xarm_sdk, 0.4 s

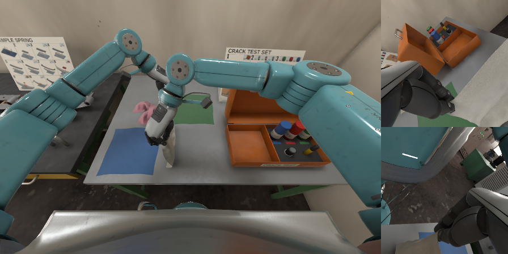R 327 87 1038, 0 4 -100, -74 67 2, 0, tips 11 41 124, 19 48 125, 4 51 126. L 526 89 1039, -1 3 -100, 0 100 3, 0, tips 14 -42 125, 21 -50 125, 5 -47 125. Base. Head 0 54. Camera 126 0 1399, 58 0 -81, 0 -100 0
right.set_servo_cartesian([326.8, 86.9, 1037.7, 178.6, 1.5, -132.1])
right.set_gripper_position(0)
right.move_thumb(11.1, 40.9, 124.4)
right.move_index(19.4, 47.8, 124.7)
right.move_middle(4.2, 51.4, 126.1)
left.set_servo_cartesian([526.0, 88.6, 1038.7, 178.0, -0.5, 179.9])
left.set_gripper_position(0)
left.move_thumb(14.1, -41.6, 124.6)
left.move_index(21.2, -49.5, 125.4)
left.move_middle(5.2, -46.9, 125.3)
base.move(0.0, 0.0, 0.0)
head.move(0.1, 54.3)

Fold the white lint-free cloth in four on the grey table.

right.set_servo_cartesian([327.0, 59.2, 1015.5, 177.4, 2.8, -132.2])
right.set_gripper_position(2)
right.move_thumb(17.8, 62.9, 115.4)
right.move_index(19.2, 33.8, 118.5)
right.move_middle(4.4, 43.8, 122.0)
left.set_servo_cartesian([525.8, 61.6, 1016.3, 175.9, -0.1, 180.0])
left.move_thumb(17.7, -63.1, 116.0)
left.move_index(19.4, -33.6, 118.4)
left.move_middle(4.9, -40.5, 122.4)
